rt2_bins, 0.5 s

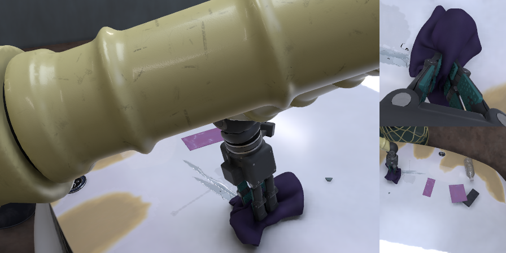R 602 -437 855, 26 -17 -95, -54 -84 0, 16. Camera -205 -606 1437, 83 32 -46, 36 -93 0

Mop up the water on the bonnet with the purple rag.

0 155 177 128 131 125 115 237
